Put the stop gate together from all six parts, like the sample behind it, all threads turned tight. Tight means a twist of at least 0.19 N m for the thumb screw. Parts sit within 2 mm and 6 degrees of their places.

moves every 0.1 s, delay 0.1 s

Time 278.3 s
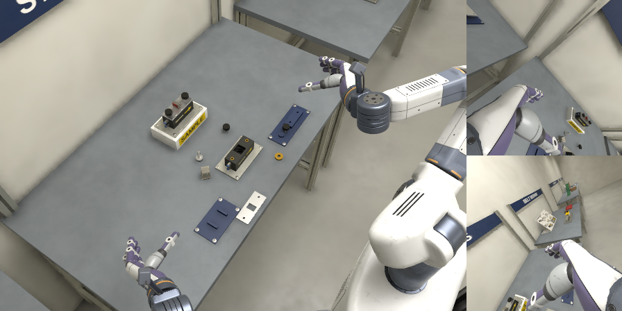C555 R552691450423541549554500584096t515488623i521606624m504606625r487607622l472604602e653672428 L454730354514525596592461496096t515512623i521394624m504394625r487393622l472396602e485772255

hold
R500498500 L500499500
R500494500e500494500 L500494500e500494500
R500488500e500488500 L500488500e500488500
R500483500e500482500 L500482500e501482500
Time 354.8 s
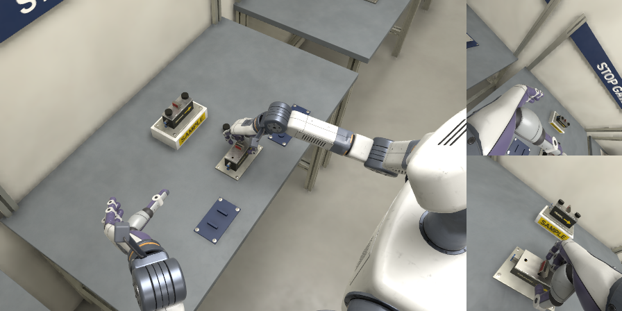C555 R505779457495600494415499553036t515511612i515582613m507543573r490541563l478540557e607744423 L454683354514525596592461496096t515512623i521394624m504394625r487393622l472396602e485725255

R500484500m500500501r500500502l500500502
R500489500
R500494500r500499501l501500501
hold
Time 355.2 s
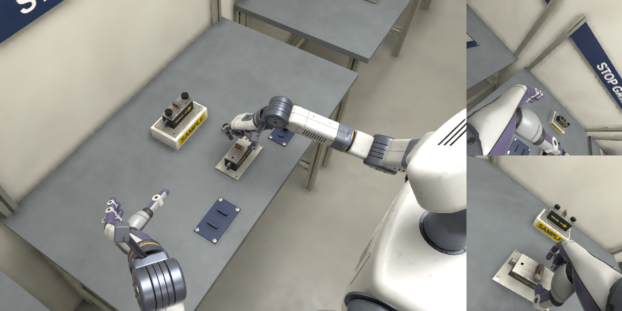C555 R505773457495600494415499553036t515512612i515582613m507543574r490541565l478539559e607743425 L454683354514525596592461496096t515512623i521394624m504394625r487393622l472396602e485725255

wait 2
Ri500501501
Rt501496505i501506507m499501511
Rt502488510i503515511m498513533
Rt497481510i505520509m499544547
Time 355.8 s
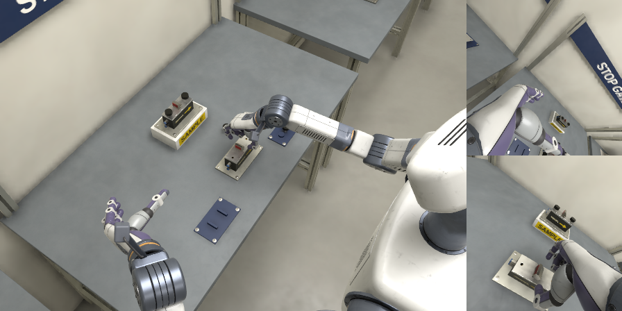C555 R505773457495600494415499553038t515511613i515584616m506543577r490540566l479540559e607743425 L454683354514525596592461496096t515512623i521394624m504394625r487393622l472396602e485725255

Rt499482506i507515504m501557537
Rt500488501i506506500m502548516
Rt501495500i504501500m501525502
hold
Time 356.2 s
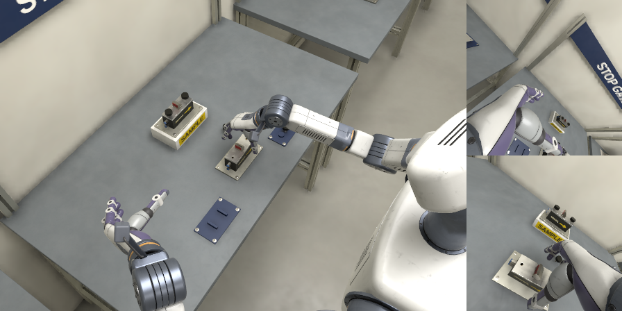C555 R505773457495600494415499553096t515489623i522605625m506597626r490540566l479540559e607743425 L454683354514525596592461496096t515512623i521394624m504394625r487393622l472396602e485725255

hold
R498497505500498500500t500505502i500497501m500497500
R495494511500496500500t500514502i500488501m500488500
R491493521501491499500t500514501i500488501
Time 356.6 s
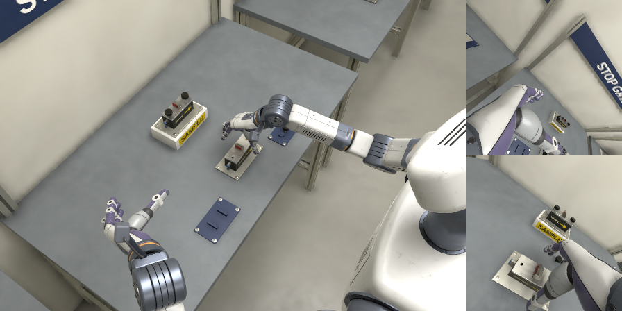C555 R505772457495600494415499552096t515489623i524604625m506605626r490540566l479540559e606742425 L454683354514525596592461496096t515512623i521394624m504394625r487393622l472396602e485725255

R488495529502487498500t500511500i500491500m500489500
R486496534502485499500t500508499i500491499m500489500
R486498535502485499500t500511500i500491500m500488500
R486500535502484499500t500512500i500490500m500488500
